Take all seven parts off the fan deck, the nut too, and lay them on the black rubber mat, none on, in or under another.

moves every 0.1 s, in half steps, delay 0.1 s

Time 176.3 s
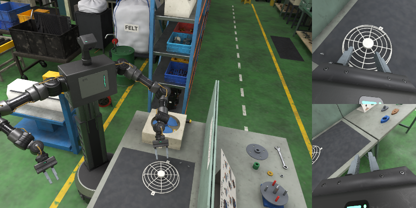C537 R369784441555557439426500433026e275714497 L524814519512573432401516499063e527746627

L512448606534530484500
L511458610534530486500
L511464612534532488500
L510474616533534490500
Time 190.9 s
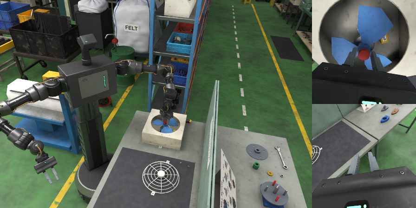C537 R369784441555557439426500433026e275715497 L532816607500600500542500409041e534723662

L500500500500630500500
L500498500500628500500
L500500500500628500500
L502500500500628500500
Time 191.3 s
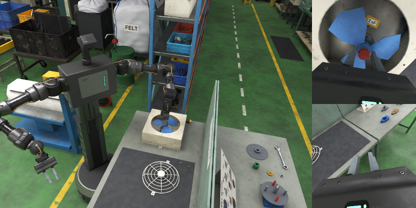C537 R369784441555557439426500433026e275714497 L532816607500600500466500406041e535721661

L502500500500628500500
L500500500500626500500e502488498
L500500502500628500500
L500500500500628500500
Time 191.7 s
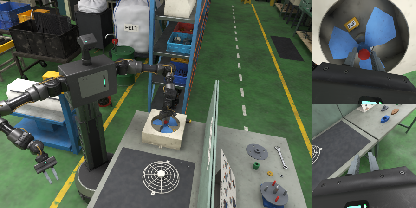C537 R369784441555557439426500433026e275714497 L532816607500600500402500478041e535719661

L498500502500628500500
L500500500500628502500
L500498500500628502500
L500498500500620500500e502488498
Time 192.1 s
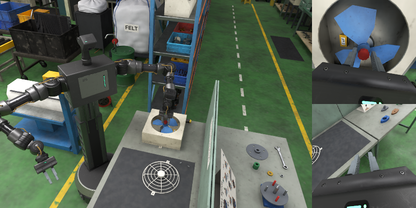C537 R369784441555557439426500433026e275714497 L532816607500600500415500553041e535719661

L500500500498578500500
L500500500500534500500
hold
hold
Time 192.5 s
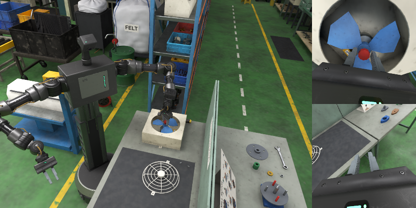C537 R369784441555557439426500433026e275715497 L532816607500600500448500585041e535718660

hold
L500500500500500500460
L500500500500500500460
L500500500500500500462
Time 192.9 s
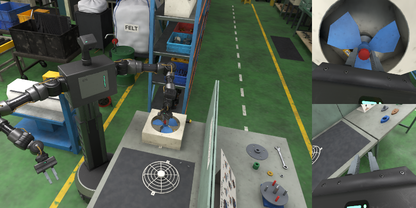C537 R369784441555557439426500433026e275715497 L532816607500600500448500585030e535718660

hold
L500500500500474500500
L500500500500426500500
L500500500500388500500
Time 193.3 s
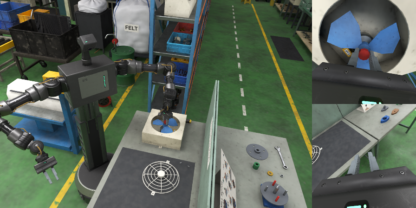C537 R369784441555557439426500433026e275715497 L532816607500600500431500572029e535718660

L500500500500372500500
L500500500500372500500
L500500500500372500500e500500504
L500500500500374500500
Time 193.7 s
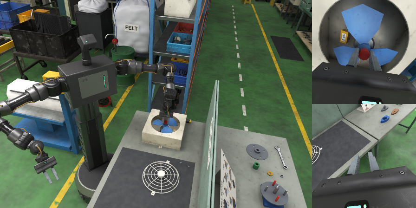C537 R369784441555557439426500433026e275715497 L532816607500600500400500492029e535720661

L500500500500372500500
L500500500500372500500
L500500500500372500500
L500500500500370500500
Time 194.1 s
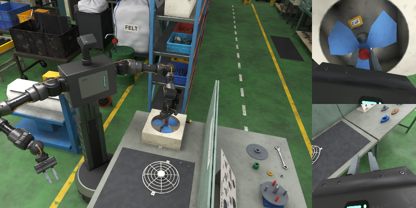C537 R369784441555557439426500433026e275715497 L532816607500600500443500418029e535721662

L500500500500370500500e500500500
L500500500500370500500
L500500500500372500500
L500500500500372500500
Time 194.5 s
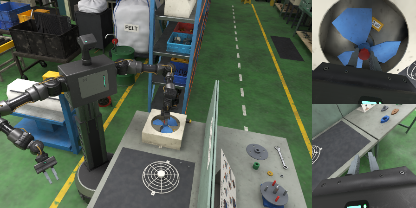C537 R369784441555557439426500433026e275714497 L532816607500600500528500404029e535722662

L500500500500372500500
L500500500500372500500
L500500500500372500500e500500502
L500500500500372500500
